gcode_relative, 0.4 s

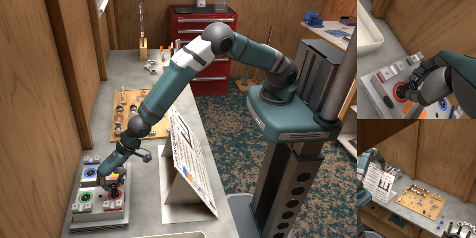R 686 250 131, 0 0 -100, 94 35 0, 18, tips 15 31 124, 24 64 125, 6 63 125. Base. Camera 533 873 846, -8 -81 -58, -100 9 2

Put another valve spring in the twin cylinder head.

G91 G1 X-0.7 Y0.2 Z-19.5 A0.0 B0.0 C0.0 S2.9
